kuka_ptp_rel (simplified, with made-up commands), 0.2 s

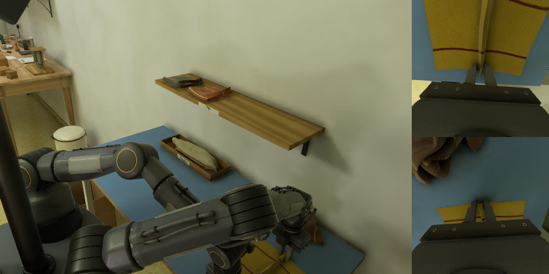R joints 30 54 25 71 -47 58 11, 585 -359 14, 7 0 -100, -3 -100 0, 18. L joints -57 89 20 44 -39 68 80, 328 -354 14, 11 -1 -99, -2 -100 0, 18. Torso joints 522. Base. Camera -75 -664 784, 60 64 -48, 75 -66 6

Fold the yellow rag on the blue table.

R: PTP_REL {A1 -0.22, A2 0.67, A3 0.13, A4 -1.45, A5 0.60, A6 1.70, A7 -0.75}
R: GRIP(14.5)
L: PTP_REL {A1 -0.53, A2 -0.47, A3 -0.65, A4 1.12, A5 -0.74, A6 -0.97, A7 0.74}
L: GRIP(14.4)
